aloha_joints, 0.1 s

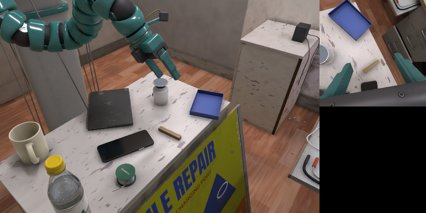R joints -5 15 -31 26 -43 -39 -84, 670 133 991, 38 39 -84, 92 -5 40, 81. Torso joints 647. Camera 1159 -260 1363, -63 47 -62, 61 80 -1
[-0.084, 0.261, -0.535, 0.448, -0.746, -0.679, -1.469, 0.74, 0.647]

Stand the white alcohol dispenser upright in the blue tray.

[-0.177, 0.244, -0.539, 0.476, -0.829, -0.673, -1.354, 0.74, 0.647]
